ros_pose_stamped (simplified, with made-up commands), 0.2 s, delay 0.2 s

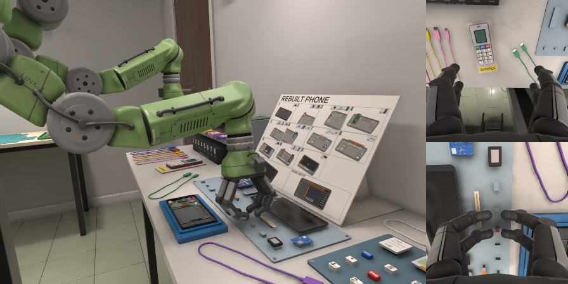R 470 -188 18, 0 -17 -99, -100 -1 0, 13, tips 18 -15 131, 18 14 131, -18 14 130, -18 -14 131. L 432 289 173, 0 0 -100, 0 -100 0, 126, tips 18 74 147, 18 -74 147, -18 -74 147, -18 74 147. Base. Camera 207 -693 303, 34 92 -19, 93 -36 -5
right_pose: {position: {x: 0.4702, y: -0.1881, z: 0.0184}, orientation: {x: 0.708, y: -0.701, z: 0.061, w: 0.061}}
right_gripper: {position: 0.0128}
right_thumb: {thumb_x: 0.0184, thumb_y: -0.0146, thumb_z: 0.1308}
right_index: {index_x: 0.0184, index_y: 0.0142, index_z: 0.1306}
right_middle: {middle_x: -0.0184, middle_y: 0.0142, middle_z: 0.1302}
right_ring: {ring_x: -0.0184, ring_y: -0.0143, ring_z: 0.1305}
left_pose: {position: {x: 0.4318, y: 0.2893, z: 0.1729}, orientation: {x: -1.000, y: 0.000, z: 0.000, w: 0.000}}
left_gripper: {position: 0.1261}
left_thumb: {thumb_x: 0.0184, thumb_y: 0.0740, thumb_z: 0.1466}
left_index: {index_x: 0.0184, index_y: -0.0741, index_z: 0.1465}
left_middle: {middle_x: -0.0184, middle_y: -0.0741, middle_z: 0.1465}
left_ring: {ring_x: -0.0184, ring_y: 0.0741, ring_z: 0.1465}
base: {forward: 0.0000, left: 0.0000, turn_left: 0.000}

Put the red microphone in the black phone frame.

right_pose: {position: {x: 0.4701, y: -0.1889, z: 0.0138}, orientation: {x: 0.708, y: -0.701, z: 0.061, w: 0.061}}
right_gripper: {position: 0.0129}
right_thumb: {thumb_x: 0.0184, thumb_y: -0.0145, thumb_z: 0.1307}
right_index: {index_x: 0.0184, index_y: 0.0145, index_z: 0.1302}
right_middle: {middle_x: -0.0184, middle_y: 0.0144, middle_z: 0.1303}
right_ring: {ring_x: -0.0184, ring_y: -0.0144, ring_z: 0.1302}
left_pose: {position: {x: 0.4319, y: 0.2895, z: 0.1727}, orientation: {x: -1.000, y: 0.000, z: 0.000, w: 0.000}}
base: {forward: 0.0001, left: 0.0000, turn_left: 0.000}
